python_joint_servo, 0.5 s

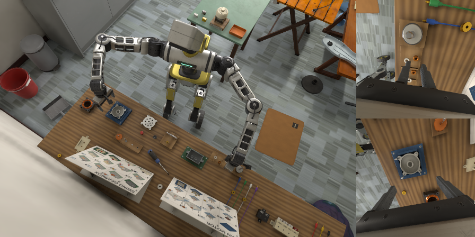R joints 119 73 -118 96 -82 89 -55, 421 -418 162, 0 0 -100, 97 -25 0, 105. L joints 92 47 -108 55 -79 78 -104, 550 413 66, 0 0 -100, 94 -35 0, 27. Torso joints 428. Base. Camera 869 149 1394, -36 -8 -93, -29 96 3
right.servo_j([2.070, 1.279, -2.052, 1.677, -1.434, 1.557, -0.958])
right.gripper.move(0.105)
left.servo_j([1.605, 0.816, -1.878, 0.954, -1.382, 1.356, -1.814])
left.gripper.move(0.027)
torso.move(0.428)
base.move(0.000, 0.000, 0.000)

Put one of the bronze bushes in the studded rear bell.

left.servo_j([1.595, 0.811, -1.877, 0.936, -1.381, 1.348, -1.817])
